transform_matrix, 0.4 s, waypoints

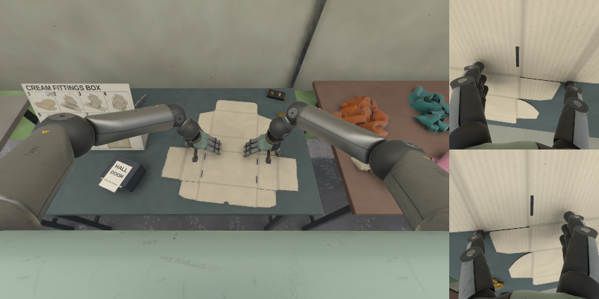R 559 -168 822, 12 11 -99, 8 99 12, 126, tips 0 -79 143, 23 74 147, 0 74 147, -23 74 147. L 588 99 820, 25 -13 -96, 14 99 -10, 126, tips 0 81 142, 23 -74 147, 0 -74 147, -23 -74 147. Base. Head 0 60. Camera 121 -1 1612, 50 0 -87, 0 -100 0
right matrix: -0.990 0.075 0.121 0.559 0.088 0.990 0.106 -0.168 -0.112 0.116 -0.987 0.822; gripper: 0.126; thumb: 0.000 -0.079 0.143; index: 0.023 0.074 0.147; middle: 0.000 0.074 0.147; ring: -0.023 0.074 0.147
left matrix: -0.960 0.137 0.246 0.588 0.107 0.986 -0.128 0.099 -0.260 -0.097 -0.961 0.820; gripper: 0.126; thumb: 0.000 0.081 0.142; index: 0.023 -0.074 0.147; middle: 0.000 -0.074 0.147; ring: -0.023 -0.074 0.147
base: 0.000 0.000 0.000
head: 0.001 1.048

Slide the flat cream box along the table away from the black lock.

right matrix: -0.996 0.057 0.070 0.499 0.066 0.990 0.128 -0.163 -0.062 0.132 -0.989 0.816; gripper: 0.120; thumb: 0.000 -0.071 0.148
left matrix: -0.988 0.075 0.134 0.519 0.056 0.989 -0.139 0.106 -0.142 -0.129 -0.981 0.809; gripper: 0.122; thumb: 0.000 0.067 0.148
